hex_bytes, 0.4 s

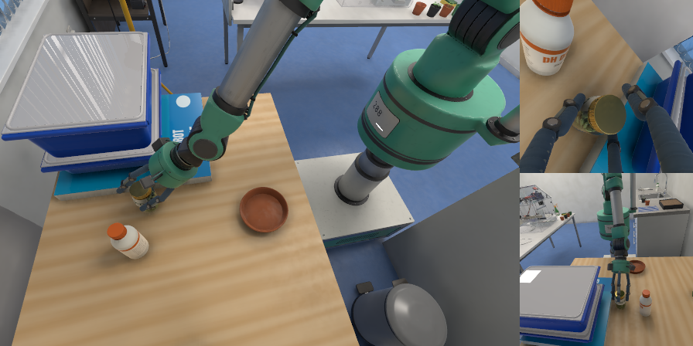R -278 614 307, -70 70 -13, -69 -71 -13, 70. Camera 690, 8 84 54, 100 -10 0

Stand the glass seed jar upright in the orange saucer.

8009456C080080080088B
